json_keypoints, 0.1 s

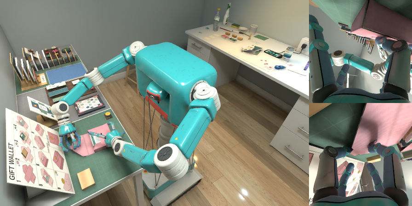R 590 -89 32, 11 66 -75, -33 73 59, 45, tips 0 -29 124, 29 0 123, 0 29 123, -29 0 123. L 404 -41 74, 1 -93 -36, 47 32 -82, 79, tips 0 46 123, 92 0 113, 0 -47 123, -96 0 109. Base. Camera 587 664 881, -43 -62 -66, -82 57 0
{"right": {"points": [577.2, -167.7, 121.9, 601.4, -112.9, 13.0, 579.6, -65.3, 51.6], "thumb": [0.0, -29.2, 123.6], "index": [29.3, 0.0, 123.1], "middle": [0.0, 29.2, 123.2], "ring": [-29.4, 0.0, 123.3]}, "left": {"points": [402.8, 70.9, 117.2, 427.4, -25.4, 33.4, 380.3, -57.0, 115.0], "thumb": [0.0, 46.0, 122.8], "index": [91.6, 0.0, 112.6], "middle": [0.0, -46.8, 123.2], "ring": [-96.1, 0.0, 108.7]}, "base": [0.0, 0.0, 0.000]}

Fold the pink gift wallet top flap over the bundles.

{"right": {"points": [575.2, -168.8, 122.1, 602.8, -113.7, 14.1, 574.4, -67.2, 50.4], "thumb": [0.0, -29.1, 123.5], "index": [30.0, 0.0, 123.5], "middle": [0.0, 29.6, 123.3], "ring": [-29.8, 0.0, 123.4]}, "left": {"points": [403.6, 71.3, 114.3, 430.0, -23.4, 26.7, 379.2, -58.1, 115.7], "thumb": [0.0, 54.9, 122.6], "index": [94.5, 0.0, 109.7], "middle": [0.0, -46.8, 123.5], "ring": [-96.3, 0.0, 108.7]}}
